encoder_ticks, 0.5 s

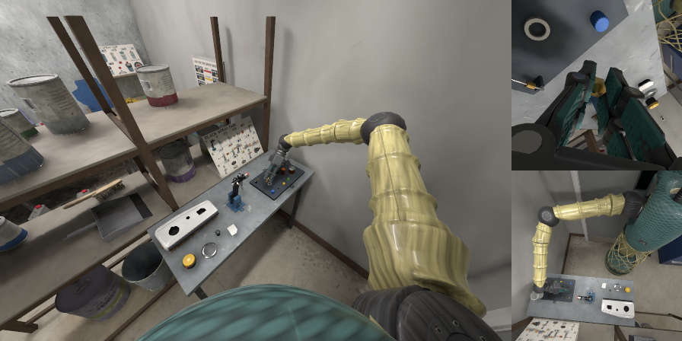R joints 100 44 45 73 -29 -69 -62, 788 -335 95, -29 54 -79, -80 31 51, 14. Torso joints 760. Base. Head -19 42. Camera 130 -29 800, 70 -24 -67, -32 -95 0
3182,2550,2561,2880,1721,1263,1345,14,760,0,0,2048,1833,2524

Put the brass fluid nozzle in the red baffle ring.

3022,2532,2757,2724,1869,1041,856,0,760,0,0,2048,1833,2524
